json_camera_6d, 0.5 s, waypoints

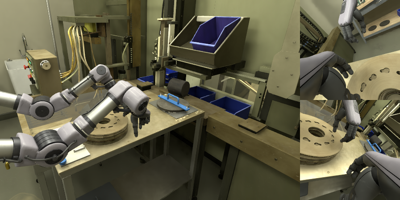R -57 135 868, -1 91 41, 8 -41 91, 47, tips 15 16 124, 23 77 125, 5 78 125, -11 40 66, -27 37 59. L -158 65 1021, -2 92 40, -91 -18 38, 47, tips 15 -16 124, 23 -78 126, 5 -78 125, -11 -40 66, -27 -38 60. Base. Camera 578, 2 -91 -41
{"right": {"position": [-0.057, 0.135, 0.868], "rotation": [-0.997, -0.043, 0.070, 0.081, -0.409, 0.909], "gripper": 0.047, "thumb": [0.015, 0.016, 0.124], "index": [0.023, 0.077, 0.125], "middle": [0.005, 0.078, 0.125], "ring": [-0.011, 0.040, 0.066], "little": [-0.027, 0.037, 0.059]}, "left": {"position": [-0.158, 0.065, 1.021], "rotation": [-0.420, 0.359, -0.833, -0.907, -0.183, 0.378], "gripper": 0.047, "thumb": [0.015, -0.016, 0.124], "index": [0.023, -0.078, 0.126], "middle": [0.005, -0.078, 0.125], "ring": [-0.011, -0.040, 0.066], "little": [-0.027, -0.038, 0.060]}, "base": [0.000, 0.000, 0.000]}

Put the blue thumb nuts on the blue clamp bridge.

{"right": {"position": [-0.058, 0.136, 0.868], "rotation": [-0.997, -0.044, 0.070, 0.082, -0.409, 0.909], "gripper": 0.047, "thumb": [0.016, 0.016, 0.124], "index": [0.023, 0.077, 0.125], "middle": [0.005, 0.078, 0.125], "ring": [-0.011, 0.040, 0.066], "little": [-0.027, 0.037, 0.059]}, "left": {"position": [-0.159, 0.065, 1.020], "rotation": [-0.420, 0.358, -0.834, -0.907, -0.184, 0.378], "gripper": 0.047, "thumb": [0.015, -0.015, 0.124], "index": [0.023, -0.078, 0.126], "middle": [0.005, -0.078, 0.125], "ring": [-0.011, -0.040, 0.066], "little": [-0.027, -0.038, 0.060]}, "base": [-0.151, 0.009, 0.023]}
